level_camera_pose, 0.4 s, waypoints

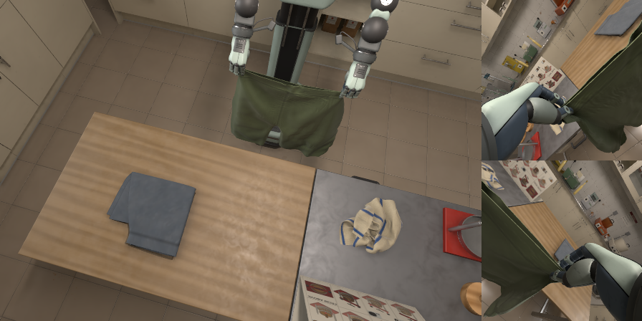R 24 776 637, 0 100 1, -24 1 -97, 0, tips 13 32 105, 18 43 106, 3 41 106, -11 38 102. L 358 775 554, 0 100 0, 23 0 97, 0, tips 17 -38 104, 19 -46 107, 4 -32 101, -10 -38 102. Base. Camera 1142, 3 93 38, 100 -3 0
R506694409500600501476501403000t500500500i500500500m500500500r500500500 L589694389500600500523500597000t500500500i500500500m500500500r500500500 B500500500

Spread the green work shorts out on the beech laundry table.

R506694409500600501477501403000t507544469i496473484m503484489 L590693389499600500523500597000t502462471i495532482m501505496r500499500
